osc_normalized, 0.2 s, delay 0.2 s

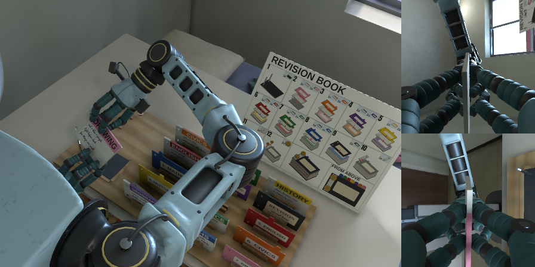R 368 59 209, -66 41 -63, 68 -4 -74, 0, tips 19 -6 130, 19 8 131, -19 7 131, -19 -7 130. L 306 37 153, 66 -41 63, 67 -3 -74, 17, tips 19 17 131, 19 -16 131, -19 -16 131, -19 16 131. Base. Camera -67 -373 897, 60 24 -77, 47 -88 9

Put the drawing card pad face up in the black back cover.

[0.000, 0.000, 0.000, 0.000, 0.000, 0.000, 1.00, 0.000, 0.000, 0.000, 0.000, 0.000, 0.000, 0.000, 0.000, 0.000, 0.000, 0.000, 0.000, 0.000, 0.000, 0.000, 0.000, 0.000, 0.000, 0.85, 0.000, -0.025, -0.002, 0.000, 0.031, 0.000, 0.000, 0.031, 0.000, 0.000, -0.032, 0.000, 0.000, 0.000, 0.000]
